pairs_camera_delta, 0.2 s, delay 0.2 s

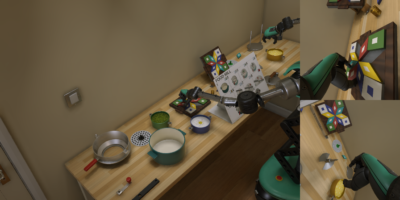R 833 -404 2026, 34 45 82, -84 -25 49, 28, tips 15 17 124, 15 77 125, 6 44 74, -10 40 66, -21 39 60. L 225 16 1940, -33 65 68, -3 71 -70, 27, tips 15 -17 124, 15 -74 126, 6 -44 72, -10 -40 63, -21 -39 57. Base. Camera 1245, -12 -79 -60

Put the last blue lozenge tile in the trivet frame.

R: position x=-29 y=+8 z=+3 rotation rx=-1.3 ry=-8.8 rz=-6.9 | L: position x=-6 y=-24 z=-21 rotation rx=-0.1 ry=-0.8 rz=-0.6 grip=+7 thumb thumb_x=+0 thumb_y=+6 thumb_z=+0 index index_x=+0 index_y=-7 index_z=+0 middle middle_x=+0 middle_y=+0 middle_z=+2 ring ring_x=+0 ring_y=+0 ring_z=+3 little little_x=+1 little_y=+0 little_z=+2 | base forward=+0 left=+0 turn_left=+0.0
